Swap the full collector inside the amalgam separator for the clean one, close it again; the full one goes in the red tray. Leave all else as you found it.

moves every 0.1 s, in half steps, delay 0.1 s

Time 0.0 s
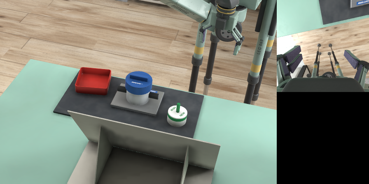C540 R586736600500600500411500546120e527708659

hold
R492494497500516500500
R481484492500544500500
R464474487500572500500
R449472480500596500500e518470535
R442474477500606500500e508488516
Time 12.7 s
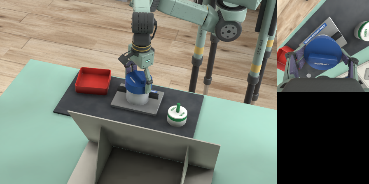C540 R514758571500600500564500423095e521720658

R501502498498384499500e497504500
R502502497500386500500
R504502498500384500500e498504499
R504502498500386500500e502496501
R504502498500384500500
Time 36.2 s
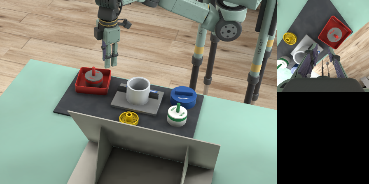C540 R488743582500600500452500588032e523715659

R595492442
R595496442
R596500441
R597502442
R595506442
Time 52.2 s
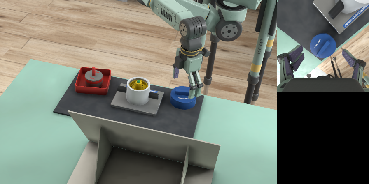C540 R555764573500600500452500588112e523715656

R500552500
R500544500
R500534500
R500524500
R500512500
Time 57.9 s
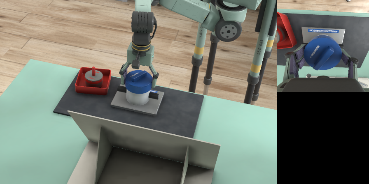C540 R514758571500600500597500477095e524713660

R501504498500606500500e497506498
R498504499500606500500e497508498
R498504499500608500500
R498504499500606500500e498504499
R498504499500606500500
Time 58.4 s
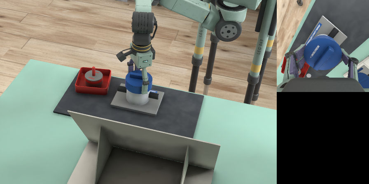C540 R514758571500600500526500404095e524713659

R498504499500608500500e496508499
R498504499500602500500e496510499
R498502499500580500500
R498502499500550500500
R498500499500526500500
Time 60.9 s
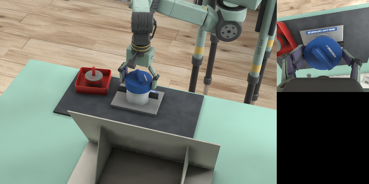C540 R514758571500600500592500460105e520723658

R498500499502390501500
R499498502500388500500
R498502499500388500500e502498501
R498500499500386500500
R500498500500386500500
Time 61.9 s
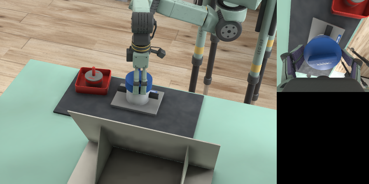C540 R514758571500600500495500600105e520724657

hold
hold
R500500500500502500460
R500500500500500500460
R500500500500500500460
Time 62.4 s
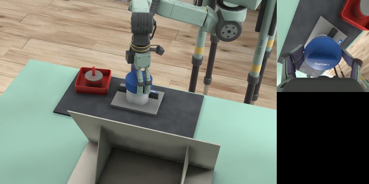C540 R513758571500600500469500595104e520725657

R500500500500500500460
R500500500500500500490
R500500500500500500490
R500500500500500500490
hold
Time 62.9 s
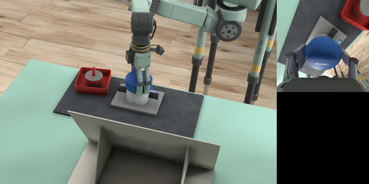C540 R513758571500600500469500595095e520725657

R500502500500506500500
R500502500500528500500
R500502500500556500500e505484507
R500502500500584500500
R500502500500600500500
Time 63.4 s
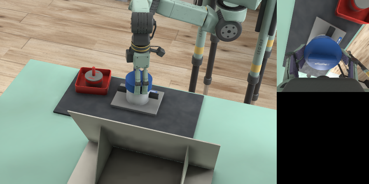C540 R513758571500600500483500599095e520723657

R502502501500610500500
R502502501500612500500
R500502500500612500500
R500502500499614502500
R501502498499612502500
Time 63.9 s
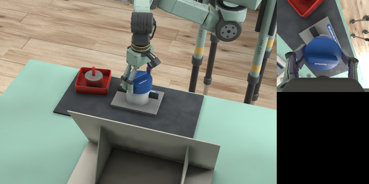C540 R514758571500600500577500564095e523717659

R501502498499612502500e505490504
R501502498499612502500
R501502498499614502500e499500502
R500502497499612502500e497504500
R500502497500614500500e500500497
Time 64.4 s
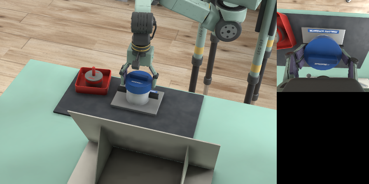C540 R514758571500600500595500468095e524713660

R500502497500614500500e500502497
R500502497500610500500
R500502497500612500500e500500497
R498502499500612500500e497504498
R498502499500612500500e500500497
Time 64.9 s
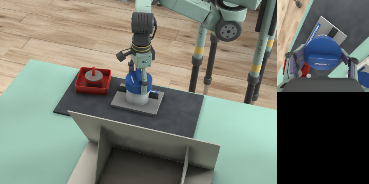C540 R514759571500600500521500402095e524713660

R498502499500608500500e498504496
R498502499500594500500
R498502499500574500500
R497502500500540500500
R497502500500516500500
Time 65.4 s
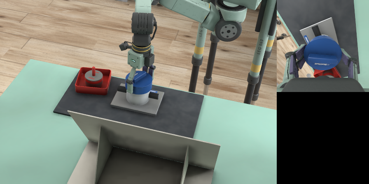C540 R514759571500600500441500419095e525712659

hold
hold
R497502500500498500510
hold
R500500500
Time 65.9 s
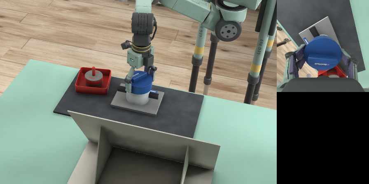C540 R514759571500600500432500427096e525712660

hold
R501498498500496500500
R500500500502472501500
R500500500502444501500e491520498
R502500501500418500500
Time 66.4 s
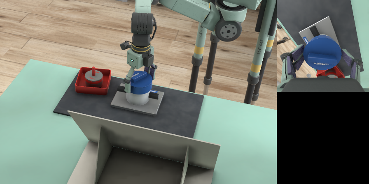C540 R514759571500600500438500421105e525712659

R500502500500398500500
R499502502500388500500
R500500500500388500500
R500500503500388500500
R502500501500388500500
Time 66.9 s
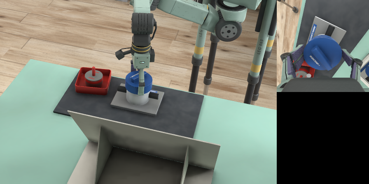C540 R514759571500600500523500403105e522719659

R499500502502390501500
R500500500502388501500e500504497
R500500500500388500500
R499500502500386500500e498504499
R497500500500386500500e502492501
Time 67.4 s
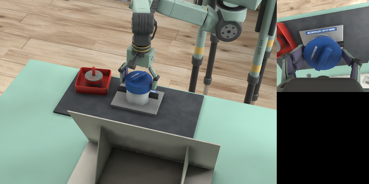C540 R514759571500600500595500469105e520723658

R498500499500390500500
R500500500500390500500
R500502500500390500500e500500500
R498500499502388501500e504488501
R498498499502388501500
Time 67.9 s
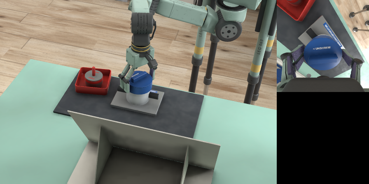C540 R514759571500600500575500566105e520724658

R498500499500388500500e500500500
R500502500500392500500e502492504
R500500500500406500500
R500500500500426500500
R498500499500458500500
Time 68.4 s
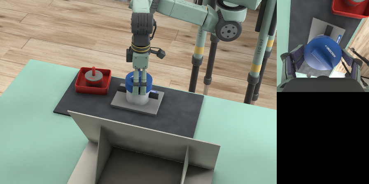C540 R514759571500600500488500599105e520723658

hold
hold
R500502500500500500460
R500502500500500500460
R500500500500500500460
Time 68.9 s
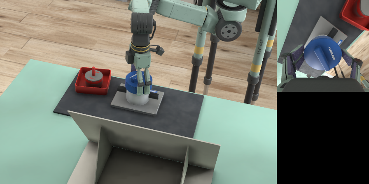C540 R513759571500600500469500595104e520724657

R500500500500500500460
R500500500500500500490
R500500500500500500490
R500500500500500500490
hold
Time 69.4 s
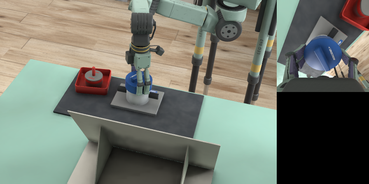C540 R513759571500600499469500595095e520724657

R500500500500506500500
R502500501500528500500
R502500501500556500500
R502500501500582500500
R502500501500600500500
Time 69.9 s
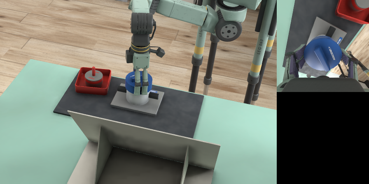C540 R513759571500600500490500599095e520723658

R502500501500612500500
R502500501500612500500
R502500501500610500500
R501500498500610500500
R501500498500614500500
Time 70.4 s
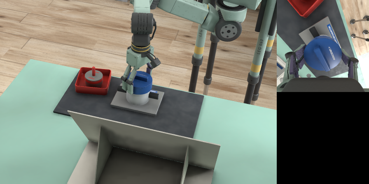C540 R513759571500600500569500572095e522717659

R501500498500612500500e504490501
R501500498500614500500
R501500498500610500500e498504499
R500500497500610500500
R500500497499614502500e498506499
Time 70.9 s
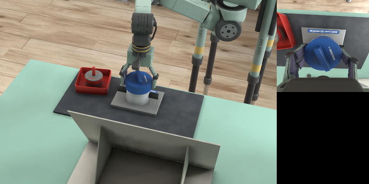C540 R514759571500600500597500477095e524713660

R500500497499614502500e498506499
R500500497499614502500
R498500496499612502500e500498500
R497500498499614502500
R497500498499614502500e498504499
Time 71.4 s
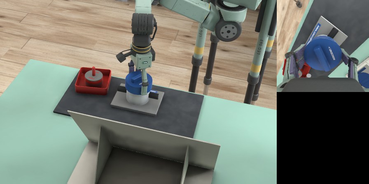C540 R514759571500600500521500402095e524713659

R497500498499610502500e498506499
R497500498499596502500
R497500500499574502500e502496501
R497500500499542502500
R497500500499516502500
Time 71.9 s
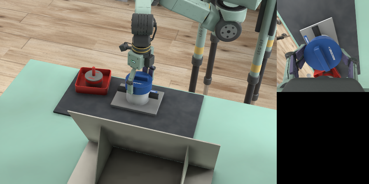C540 R514759571500600500437500422095e524713659

hold
hold
R497500500499510502513
hold
hold
hold
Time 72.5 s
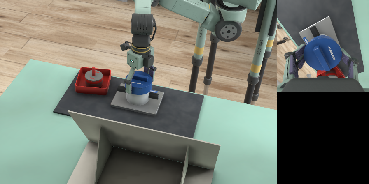C540 R514759571500600500434500425096e524714659

hold
hold
R500492500500500500512
R500476500
R501456498
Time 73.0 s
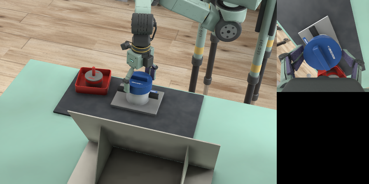C540 R514759571500600500432499427109e524713660

R503442500
R507430508
R515422520
R529418534e518466519
R546430552e505484535
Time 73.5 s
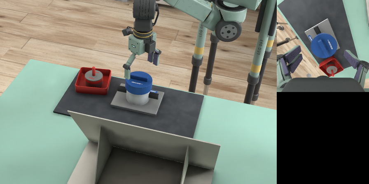C540 R515743572500600499432499427120e528706659

R554450564e497500546
R553466565e497504549
R548478556e496510537
R533488536e492516519
R515496520e492514507
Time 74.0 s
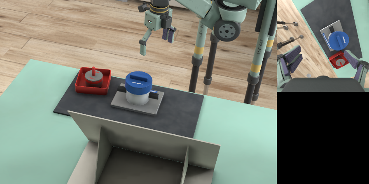C540 R528730587499600499432498427120e529705671

R505500509
hold
hold
hold
hold
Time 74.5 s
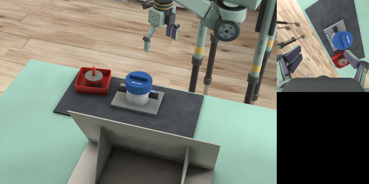C540 R531729590500600499432499427120e528707672

hold
hold
hold
hold
hold
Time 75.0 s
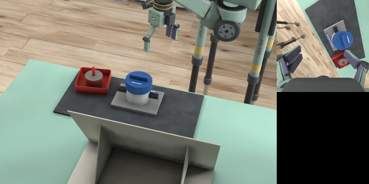C540 R530729590500600500432499427120e528707672

hold
hold
hold
hold
hold
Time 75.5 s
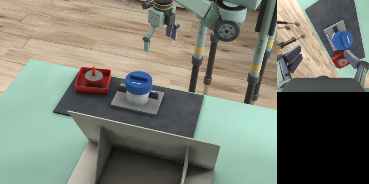C540 R530729590500600499432499427120e528707672

done
